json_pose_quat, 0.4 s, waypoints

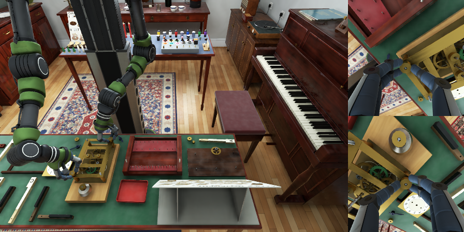R 581 -56 906, 1 0 -100, 70 -72 1, 16, tips 0 -19 144, 12 14 146, -12 13 147. L 392 69 906, -1 0 -100, 77 -63 -1, 15, tips 0 18 145, 12 -15 146, -12 -14 146. Base. Camera 980 401 1655, -71 0 -71, 1 100 -1
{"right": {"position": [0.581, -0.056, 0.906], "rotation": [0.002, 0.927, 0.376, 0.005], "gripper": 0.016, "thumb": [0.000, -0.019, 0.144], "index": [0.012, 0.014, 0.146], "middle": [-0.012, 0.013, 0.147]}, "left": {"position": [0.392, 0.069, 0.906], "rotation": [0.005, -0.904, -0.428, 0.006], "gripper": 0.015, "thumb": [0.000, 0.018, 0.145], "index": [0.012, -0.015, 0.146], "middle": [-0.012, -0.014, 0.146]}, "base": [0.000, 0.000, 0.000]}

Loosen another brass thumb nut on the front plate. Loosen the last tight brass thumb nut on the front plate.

{"right": {"position": [0.580, -0.055, 0.906], "rotation": [0.000, 0.969, 0.246, 0.003], "gripper": 0.017, "thumb": [0.000, -0.020, 0.144], "index": [0.012, 0.015, 0.147], "middle": [-0.012, 0.015, 0.147]}, "left": {"rotation": [0.002, -0.953, -0.303, -0.001], "gripper": 0.017, "thumb": [0.000, 0.020, 0.145], "index": [0.012, -0.016, 0.146], "middle": [-0.012, -0.015, 0.146]}, "base": [0.000, 0.001, 0.000]}
